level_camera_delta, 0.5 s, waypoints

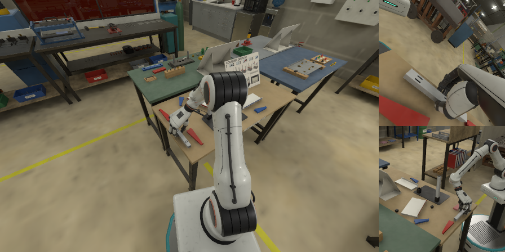R -70 725 563, -8 99 11, -83 0 -55, 19, tips 21 47 176, 33 87 178, 9 88 178, -14 59 80, -31 59 73. Base. Head -11 49. Camera 756, 0 76 65, 100 0 0

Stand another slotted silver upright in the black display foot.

R521429546500538515485t503529490i498486495m499484493r499501499l500501500 B500500500
